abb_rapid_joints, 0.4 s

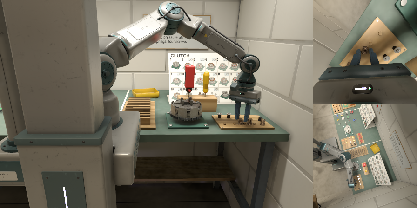R joints 38 62 -51 86 53 59 -58, 274 -547 822, 0 0 -100, 70 71 -1, 26. Torso joints 499. Base. Camera -573 -177 1155, 95 -2 -31, -1 -100 1
MoveAbsJ [37.8,62.0,-51.2,85.8,53.3,58.5,-58.4], vmax, fine, tool0;
g_MoveTo 26.5;
Set_torso [499.5];
Set_base [0.0,0.0,0.0];

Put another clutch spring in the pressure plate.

MoveAbsJ [38.1,62.6,-50.6,85.8,53.6,57.8,-58.6], vmax, fine, tool0;
